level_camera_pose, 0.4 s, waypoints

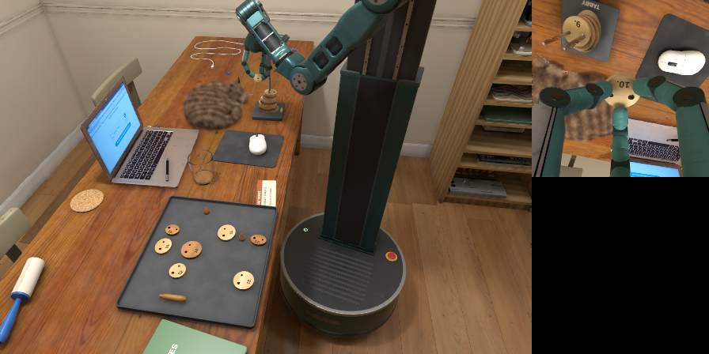R -36 607 1238, -2 100 3, -38 2 -92, 28, tips 0 -19 152, 21 12 152, -21 12 153. Base. Camera 827, -1 67 75, 100 2 0
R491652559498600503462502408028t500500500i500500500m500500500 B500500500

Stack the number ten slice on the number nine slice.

R501654581500600500447500415013t500508496i489493495m513492494
